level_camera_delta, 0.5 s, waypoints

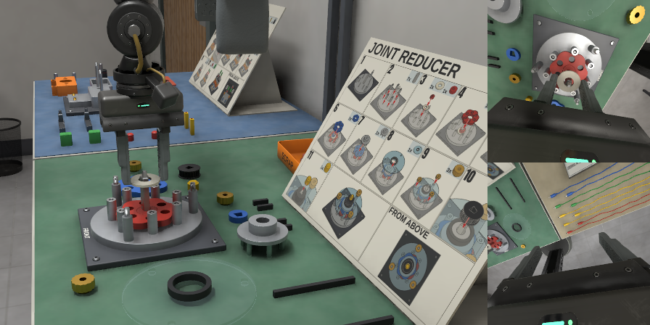R -9 28 304, 0 100 0, 15 0 -99, 110. L -141 305 794, 0 100 0, -95 0 -32, 43. Base. Camera 398, 0 34 94, 100 -1 0

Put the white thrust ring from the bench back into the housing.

R500500500 L500535500500501500490 B500500500
